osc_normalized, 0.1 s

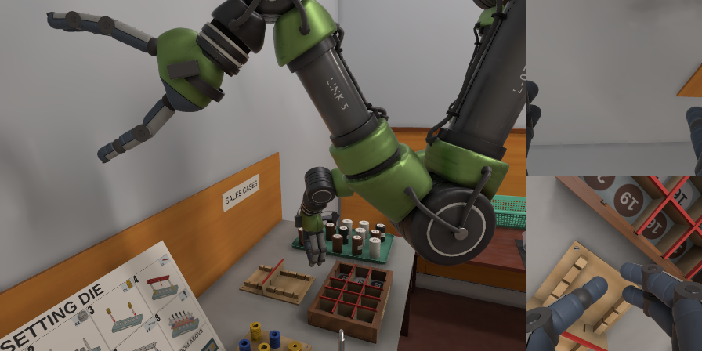R 490 -95 95, -8 10 -99, -70 71 13, 11, tips 0 -15 145, 12 14 147, -12 14 146. L 559 469 601, 88 46 -13, -11 -6 -99, 126, tips 0 75 145, 12 -74 147, -12 -74 147. Base. Camera 201 748 604, 44 -86 -28, -90 -44 -6

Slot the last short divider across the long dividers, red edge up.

[0.100, -0.001, 0.000, -0.010, -0.003, 0.162, 0.82, 0.000, 0.000, 0.000, 0.000, 0.000, 0.000, 0.000, 0.000, 0.000, 0.000, 0.000, 0.000, 0.000, 0.000, 0.000, -1.00, 0.000, 0.000, 0.000, 0.000, 0.000, 0.000, 0.000, 0.000, 0.000, 0.000, 0.000, 0.000]
